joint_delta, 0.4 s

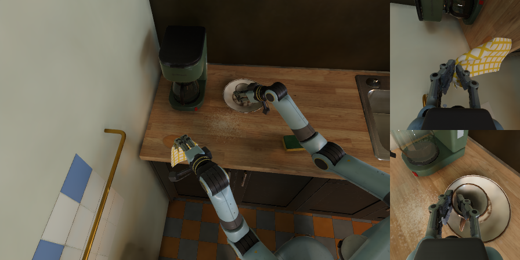R joints 71 -4 53 3 -70 -6, 834 -177 89, 75 11 -65, 16 -99 1, 8. L joints 62 -1 99 5 -88 -92, 719 216 249, 92 -9 -38, -38 4 -92, 3. Torso joints 335. Camera 311 402 1034, 45 -27 -85, -61 -79 -6

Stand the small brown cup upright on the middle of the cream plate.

R495516465469542545493 L499500501500501500497
